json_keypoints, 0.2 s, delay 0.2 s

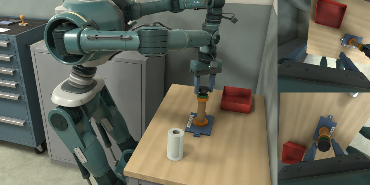R 489 -4 959, 0 0 -100, -81 -59 0, 49. L 479 234 1049, 0 -1 -100, 0 -100 1, 110. Base. Camera 587 -1078 1469, -29 85 -44, 95 32 0
{"right": {"points": [488.3, -3.5, 1078.9, 516.5, 16.9, 959.0, 460.7, -24.1, 958.9]}, "left": {"points": [478.9, 235.3, 1168.8, 478.7, 169.4, 1049.3, 478.7, 299.4, 1048.3]}, "base": [0.0, 0.0, 0.000]}

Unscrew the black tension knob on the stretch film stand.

{"right": {"points": [488.1, -3.7, 1079.0, 521.5, -14.1, 959.1, 455.6, 7.3, 958.9]}, "left": {"points": [478.8, 235.4, 1168.8, 478.6, 169.5, 1049.3, 478.7, 299.5, 1048.3]}, "base": [-0.1, 0.0, 0.000]}
